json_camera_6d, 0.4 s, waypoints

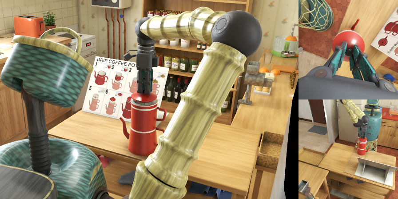R -17 -46 1261, -4 92 38, 25 -37 90, 20. Base. Camera 731, 4 -92 -39
{"arm": {"position": [-0.017, -0.046, 1.261], "rotation": [-0.969, -0.127, 0.213, 0.245, -0.365, 0.898], "gripper": 0.020}, "base": [0.000, 0.000, 0.000]}

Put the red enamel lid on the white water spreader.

{"arm": {"position": [-0.017, -0.041, 1.264], "rotation": [-0.969, -0.127, 0.213, 0.245, -0.365, 0.898], "gripper": 0.012}, "base": [0.000, 0.000, 0.000]}
